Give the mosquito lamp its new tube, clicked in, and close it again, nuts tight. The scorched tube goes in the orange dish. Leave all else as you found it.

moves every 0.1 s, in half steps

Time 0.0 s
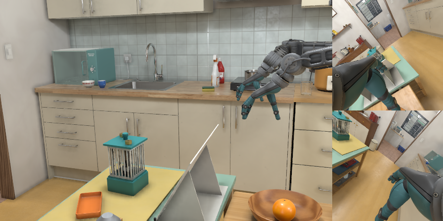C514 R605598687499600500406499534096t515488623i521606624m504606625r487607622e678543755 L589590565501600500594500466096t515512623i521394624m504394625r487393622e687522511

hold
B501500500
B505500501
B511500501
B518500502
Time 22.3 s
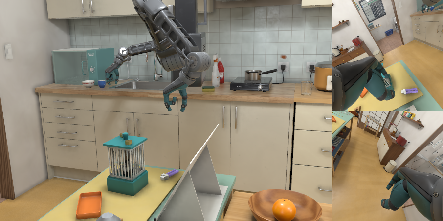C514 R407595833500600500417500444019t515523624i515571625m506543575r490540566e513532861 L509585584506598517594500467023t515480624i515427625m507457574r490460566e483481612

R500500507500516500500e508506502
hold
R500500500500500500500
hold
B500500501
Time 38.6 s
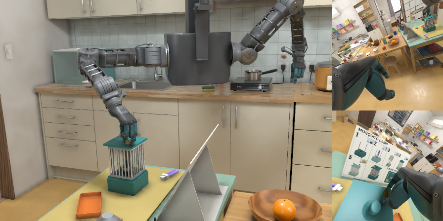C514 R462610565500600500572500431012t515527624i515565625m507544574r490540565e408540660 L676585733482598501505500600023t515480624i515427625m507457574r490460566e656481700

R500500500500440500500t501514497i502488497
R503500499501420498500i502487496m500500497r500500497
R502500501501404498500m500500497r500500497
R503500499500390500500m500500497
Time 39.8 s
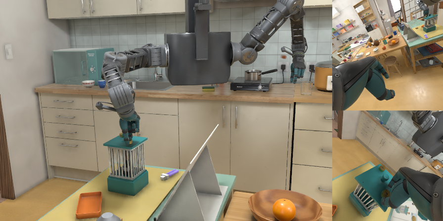C514 R462610566501600500507500600011t516527624i515563625m507544564r490542557e445544624 L676585732482598501506500600023t515480624i515427625m507457574r490460566e656481700

R500500500499382502500
R500500500499382502500
R499500502499382502500t498514496r500501500e483460509
R498500499499382502500
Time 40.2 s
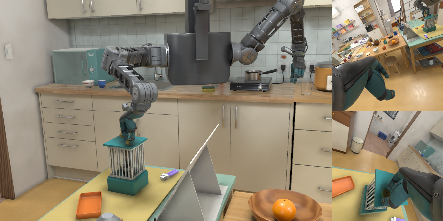C514 R462610566501600501431500572011t516528624i516564625m507545562r490543556e445539624 L676585732482598501505500600023t515480624i515427625m507457574r490460566e656481700

R498500499499382502500
R498500499498382499500
R497500501498382499500
R497500501498382499500
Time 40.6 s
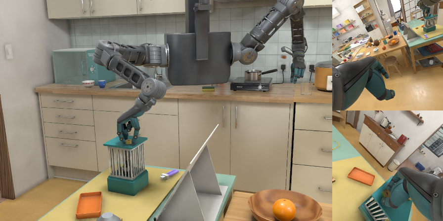C514 R462610565500600501400500498011t515528624i516564625m507545562r490543556e435532630 L676585733482598501505500600023t515480624i515427625m507457574r490460566e656481700

R498500499498382499500
R497500498498382499500
R498500499498382499500
R498500499498382496500e423530587
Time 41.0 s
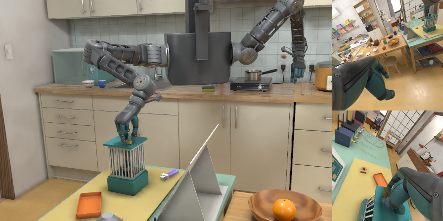C514 R462610565499600502434501425011t515528624i516564625m507545562r490543556e421531643 L676585733482598501505500600023t515480624i515427625m507457574r490460566e656481700

R498500499498384496500
R498498499497394498500
R498498499497432498500
R498498499497472498500t501513497
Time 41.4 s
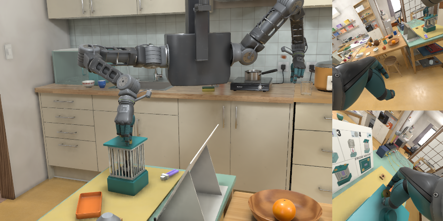C514 R462610565499600501488501401011t515528624i516564625m507545562r490543556e410537657 L676585733482598501505500600023t515480624i515427625m507457574r490460566e656481700

hold
hold
R500498500t500510498i501491498
R500496500t500503499i500497499
R500490500t500499500i500501500
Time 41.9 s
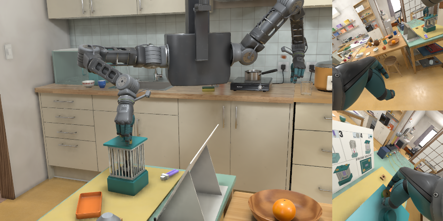C514 R462610565500600500489500401013t515527624i516564625m507545562r490543556e410537658 L676585733482598501505500600023t515480624i515427625m507457574r490460566e656481700

R500484500500506500500t500497500i500503500
R502482501500544500500t500496500i501504500e513498478
R503486499500588500500i500503500e531498448
R504492500500612500500i500503500m500499505r500498504e552490424
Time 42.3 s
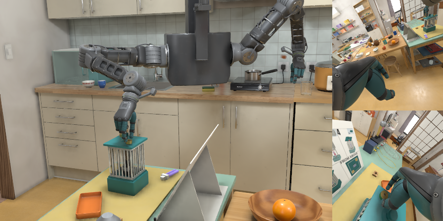C514 R462606565501600501451501413018t515523624i516568625m507545562r490543556e412536654 L676585733482598501506500600023t515480624i515427625m507457574r490460566e656481700

R503494499499618502500i499502500m500498507r500497506
R501496498501618503500m499499509r500497507
R502498501501618503500m499500506r500499505e580490420
R504500500501618503500m500500502r500500504
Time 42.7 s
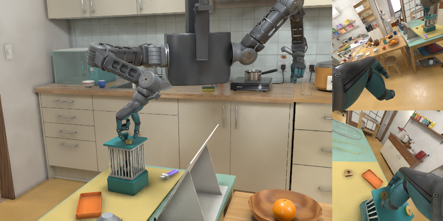C514 R462606565501600500402501478019t515523624i515570625m506543572r490540564e426534637 L676585733482598501506500600023t515480624i515427625m507457574r490460566e656481700

R503500499501618503500m500500502
R502504501501616503500m500500502e569512450
R501502503501616503500e567498458
R500500500501616503500e562494467
